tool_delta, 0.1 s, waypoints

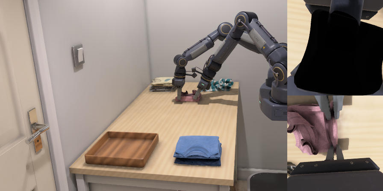R 168 606 1945, -8 100 2, -27 0 -96, 8. L 262 604 1916, -48 87 14, 28 0 96, 7. Base. Camera 634, -2 28 96, 100 8 0

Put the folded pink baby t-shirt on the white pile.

R497489466501499501498 L516512472501501499499
